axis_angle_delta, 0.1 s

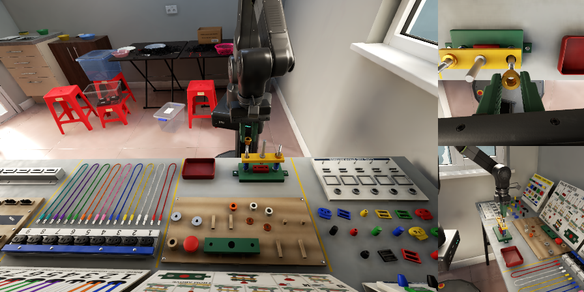R 439 115 933, 0 0 -100, 38 -93 0, 23. Base. Camera 929 207 1318, -71 -28 -64, -33 94 -5

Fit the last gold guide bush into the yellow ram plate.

position: 0.0 0.0 -0.4; gripper: 0.0
base: 0.0 0.0 0.0
